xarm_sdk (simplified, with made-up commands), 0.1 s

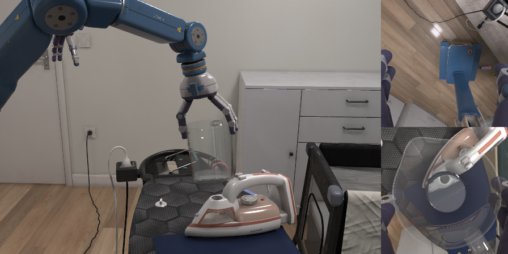R 552 -502 1145, 16 -15 -98, 52 -82 21, 110, tips 0 -62 146, 12 66 147, -12 64 147. L 547 225 1241, 0 0 -100, 0 -100 0, 126, tips 0 75 145, 12 -74 147, -12 -74 147. Camera -176 -1224 1472, 65 70 -30, 73 -68 1
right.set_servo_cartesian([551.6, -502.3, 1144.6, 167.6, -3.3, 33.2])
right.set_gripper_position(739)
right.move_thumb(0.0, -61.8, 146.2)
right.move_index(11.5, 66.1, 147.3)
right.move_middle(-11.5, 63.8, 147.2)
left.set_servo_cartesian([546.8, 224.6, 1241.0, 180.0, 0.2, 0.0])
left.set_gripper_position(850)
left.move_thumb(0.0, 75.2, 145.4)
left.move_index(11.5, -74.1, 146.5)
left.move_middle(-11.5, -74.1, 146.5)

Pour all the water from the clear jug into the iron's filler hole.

right.set_servo_cartesian([533.7, -526.2, 1131.5, 165.2, 1.2, 27.8])
right.set_gripper_position(638)
right.move_thumb(0.0, -34.7, 147.9)
right.move_index(11.5, 45.8, 150.9)
right.move_middle(-11.5, 37.3, 150.0)
left.set_servo_cartesian([546.9, 224.9, 1240.9, 180.0, 0.1, 0.0])
